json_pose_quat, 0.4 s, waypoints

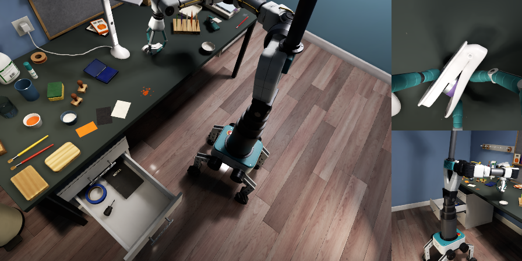R 700 -62 788, 8 17 -98, -94 35 -2, 47, tips 0 -34 199, 22 13 198, -25 16 199. Base. Camera 47 816 1719, 16 -49 -85, -87 -48 11
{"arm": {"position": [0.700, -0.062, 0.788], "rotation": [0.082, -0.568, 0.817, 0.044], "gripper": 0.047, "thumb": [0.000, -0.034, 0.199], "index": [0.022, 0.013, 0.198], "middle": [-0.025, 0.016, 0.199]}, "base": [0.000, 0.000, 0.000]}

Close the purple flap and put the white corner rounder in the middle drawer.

{"arm": {"position": [0.658, -0.115, 0.835], "rotation": [0.086, -0.500, 0.861, 0.038], "gripper": 0.032, "thumb": [0.000, -0.023, 0.197], "index": [0.015, 0.006, 0.196], "middle": [-0.016, 0.007, 0.196]}, "base": [0.001, 0.000, 0.000]}
